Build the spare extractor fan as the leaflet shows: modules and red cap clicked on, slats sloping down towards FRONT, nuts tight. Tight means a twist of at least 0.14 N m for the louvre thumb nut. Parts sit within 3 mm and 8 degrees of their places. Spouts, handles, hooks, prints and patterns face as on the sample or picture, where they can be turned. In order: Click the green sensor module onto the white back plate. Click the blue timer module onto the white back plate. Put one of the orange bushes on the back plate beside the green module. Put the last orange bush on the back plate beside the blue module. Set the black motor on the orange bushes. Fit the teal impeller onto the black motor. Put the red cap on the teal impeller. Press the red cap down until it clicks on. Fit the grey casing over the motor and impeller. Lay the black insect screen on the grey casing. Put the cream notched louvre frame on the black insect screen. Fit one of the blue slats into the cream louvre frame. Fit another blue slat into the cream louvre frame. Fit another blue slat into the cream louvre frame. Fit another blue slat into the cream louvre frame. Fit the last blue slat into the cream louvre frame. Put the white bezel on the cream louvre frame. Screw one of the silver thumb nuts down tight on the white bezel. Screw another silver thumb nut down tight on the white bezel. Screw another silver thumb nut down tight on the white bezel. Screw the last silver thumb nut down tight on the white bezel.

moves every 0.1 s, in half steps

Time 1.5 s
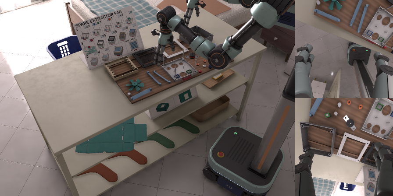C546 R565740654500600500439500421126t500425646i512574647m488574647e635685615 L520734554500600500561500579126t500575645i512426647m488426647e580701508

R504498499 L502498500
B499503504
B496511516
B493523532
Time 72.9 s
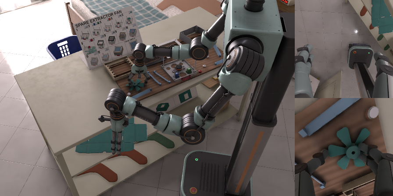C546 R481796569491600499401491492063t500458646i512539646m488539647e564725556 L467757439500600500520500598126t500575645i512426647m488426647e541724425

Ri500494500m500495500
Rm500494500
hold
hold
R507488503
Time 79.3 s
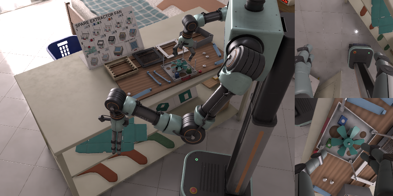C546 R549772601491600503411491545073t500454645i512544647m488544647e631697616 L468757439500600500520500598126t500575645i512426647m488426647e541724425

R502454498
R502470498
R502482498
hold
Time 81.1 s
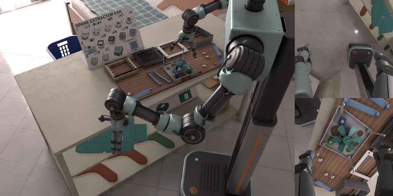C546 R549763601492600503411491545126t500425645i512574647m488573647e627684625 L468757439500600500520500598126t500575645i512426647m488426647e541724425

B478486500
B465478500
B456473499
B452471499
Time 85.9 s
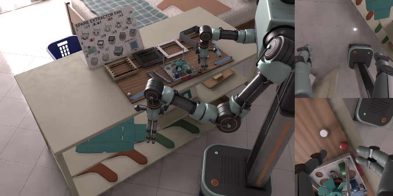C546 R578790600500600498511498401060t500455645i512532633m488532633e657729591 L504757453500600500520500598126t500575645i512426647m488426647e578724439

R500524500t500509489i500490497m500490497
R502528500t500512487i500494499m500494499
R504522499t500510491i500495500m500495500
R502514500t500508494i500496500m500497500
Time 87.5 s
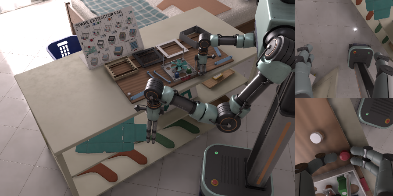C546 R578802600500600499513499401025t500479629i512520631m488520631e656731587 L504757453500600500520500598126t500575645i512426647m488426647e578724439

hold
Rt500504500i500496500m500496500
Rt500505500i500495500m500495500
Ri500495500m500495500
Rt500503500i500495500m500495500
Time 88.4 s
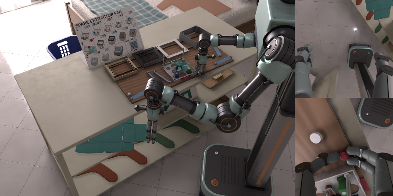C546 R578802600500600499513499401013t500482630i512513631m488512631e656731587 L504757453500600500520500598126t500575645i512426647m488426647e578724439

Rt500503498i500499498m500499498
hold
Rt500505499i500498499m500498499
hold
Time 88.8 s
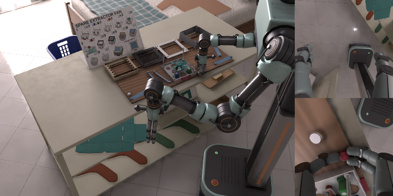C546 R578802600500600499513499401012t500484629i512513630m488513630e656731587 L504757453500600500520500598126t500575645i512426647m488426647e578724439

Rt500503499
Ri500497499m500497499
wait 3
R502500500
hold
hold
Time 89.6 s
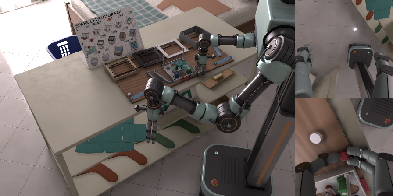C546 R578802600500600499513499401011t500484629i512513630m488512630e656731587 L504757453500600500520500598126t500575645i512426647m488426647e578724439

R502488502
R502474502
R502456500500504500500
R504440499500510500500
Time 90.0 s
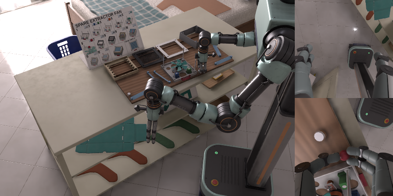C546 R578797600500600499512499401011t500484629i512513631m488512631e657730588 L504757453500600500520500598126t500575645i512426647m488426647e578724439

R502426500500526500500
R500416500500542500500
R496400501500558500500
R484396502498568500500
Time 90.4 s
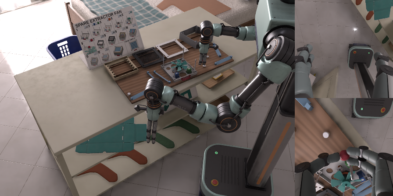C546 R578782600499600499489499401011t500484629i512513631m488512631e658727596 L504757453500600500520500598126t500575645i512426647m488426647e578724439

R446436506498572500500
R408488512500572500500
R392526512500572498500
R393544509500570500500
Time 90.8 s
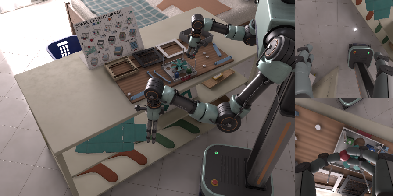C546 R564772602498600499440498420011t500484629i512513631m488512631e639731593 L504756453500600500520500598126t500575645i512426647m488426647e578724439

R413546507500560500500
R434542507500548502500
R461534507500528502500
R480526502500512502500
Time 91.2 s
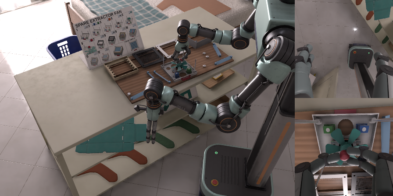C546 R546783604499600499413499451011t500484629i512513631m488512631e624731587 L504757453500600500520500598126t500575645i512426647m488426647e578724439

R494512501
hold
hold
hold
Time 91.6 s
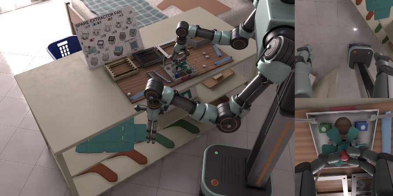C546 R545784604498600499412498453011t500484629i512513631m488512631e624731587 L504757453500600500520500598126t500575645i512426647m488426647e578724439

R502502500
R502506500
R500508500
R500508500
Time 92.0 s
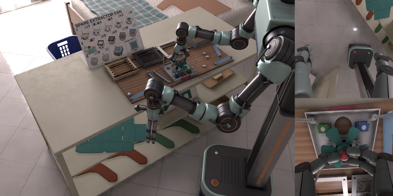C546 R545786604498600499412498452011t500484629i512513631m488512631e624731586 L504757453500600500520500598126t500575645i512426647m488426647e578724439

R502508500
R504508499
hold
R502502500
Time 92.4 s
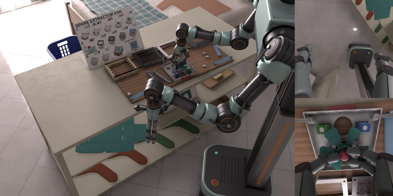C546 R545788604498600499412498452011t500484629i512513631m488512631e624731586 L504757453500600500520500598126t500575645i512426647m488426647e578724439

hold
hold
Rt500502500
Rt500501500i500499500m500499500
Rt500499500i500501500m500501500
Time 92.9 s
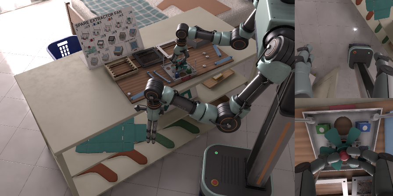C546 R545788604498600499412498452012t500484629i512513630m488512630e624731586 L504757453500600500520500598126t500575645i512426647m488426647e578724439

Rt500498500i500502500m500502500
Rt500497500i500504500m500504500
Rt500497500
Ri500503500m500504500
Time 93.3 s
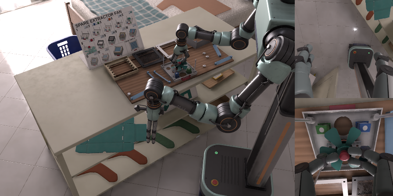C546 R545788604498600499412498452018t500481629i512516631m488515631e624731586 L504757453500600500520500598126t500575645i512426647m488426647e578724439

Rt500499500i500502500
hold
hold
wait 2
R502492502
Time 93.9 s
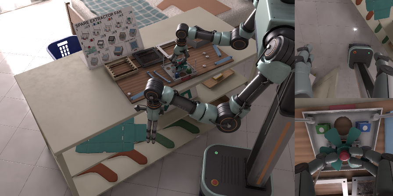C546 R545788604498600499412498452021t500480629i512518631m488518631e624731586 L504757453500600500520500598126t500575645i512426647m488426647e578724439

R502486502
R502482500
R500482498
R497486497
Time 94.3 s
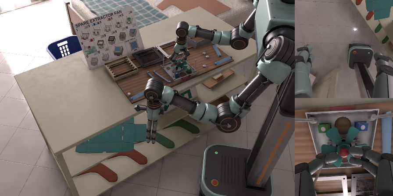C546 R545785604498600499412498452021t500480629i512518631m488518631e623731586 L504757453500600500520500598126t500575645i512426647m488426647e578724439

R493492495
R490494494
R488496492
R488498492
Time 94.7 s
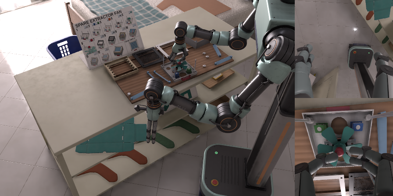C546 R542784603498600499412498452021t500480629i512518631m488518631e621730585 L504757453500600500520500598126t500575645i512426647m488426647e578724439

R490500492
R492502493
R493506495
R498506498
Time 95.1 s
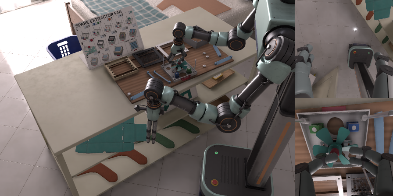C546 R540785601498600499412498452021t500480629i512518631m488518631e619730584 L504757453500600500520500598126t500575645i512426647m488426647e578724439

R502508500
R506512501t500500501
R506516501
R506518501
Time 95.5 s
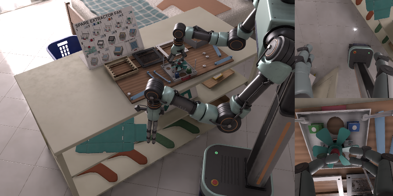C546 R540785602498600500412498452019t500483626i512518631m488518631e619730584 L504757453500600500520500598126t500575645i512426647m488426647e578724439

R506522499t500497504
Rt500496506
hold
Rt500495508
Rt500494509
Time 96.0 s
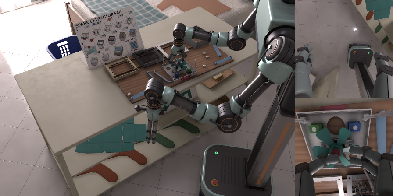C546 R540786602498600500412499452018t500483625i512518631m488518631e619730584 L504757453500600500520500598126t500575645i512426647m488426647e578724439

R504520499t500493509
R506524499t500493509
R508530500t500492510
R508534500t500492510
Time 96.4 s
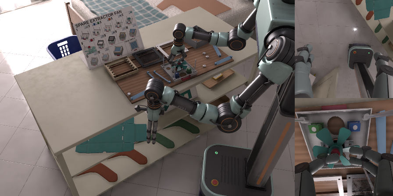C546 R540786602498600501412499452018t500483626i512518631m488518631e618730584 L504757453500600500520500598126t500575645i512426647m488426647e577724439

R508534500t500491511
R508534500t500489511
Rt500488512
Rt500487512
Rt500486513
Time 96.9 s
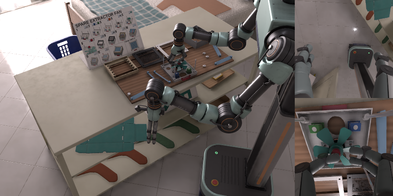C546 R541786602498600501412499452017t500484626i512518631m488518631e618730584 L504757453500600500520500598126t500575645i512426647m488426647e578724439

R506528499t500486513
R503518497t500485513
R502510498t500485512
R504504499t500486510
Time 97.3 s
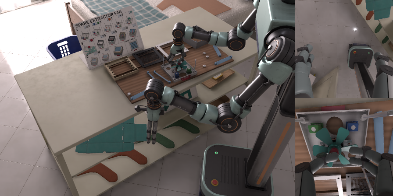C546 R539784601498600500412499452021t500480632i512518631m488518631e618730583 L504757453500600500520500598126t500575645i512426647m488426647e578724439

R506500501
R509498502t500490506
R511500502t500492503
Rt500495501
